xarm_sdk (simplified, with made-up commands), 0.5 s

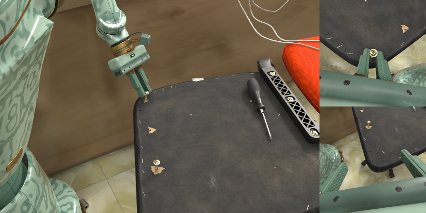R 472 -95 667, -5 82 -57, 94 23 24, 110. L 322 385 573, 54 -29 -79, -40 -91 6, 14. Camera 606 -403 1300, -21 70 -69, 96 29 1
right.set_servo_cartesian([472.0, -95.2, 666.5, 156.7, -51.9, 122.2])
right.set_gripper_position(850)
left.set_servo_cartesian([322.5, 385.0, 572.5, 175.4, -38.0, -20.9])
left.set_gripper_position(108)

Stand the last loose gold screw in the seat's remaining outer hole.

right.set_servo_cartesian([472.1, -95.2, 666.4, 156.7, -51.9, 122.2])
left.set_servo_cartesian([320.5, 380.0, 570.8, 181.4, -38.3, -24.5])
left.set_gripper_position(54)
